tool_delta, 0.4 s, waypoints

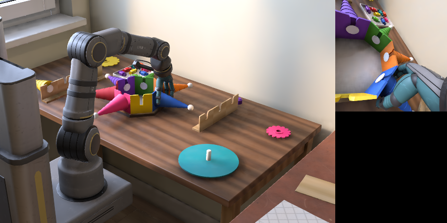R -7 798 1611, -8 97 -23, 44 24 87, 59, tips 13 3 105, 18 74 105, 3 74 105. Base. Camera 844, 0 46 89, 100 -1 0

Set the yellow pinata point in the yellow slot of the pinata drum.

R503494450500500501503t500499500i500502500m500503500 B500500500
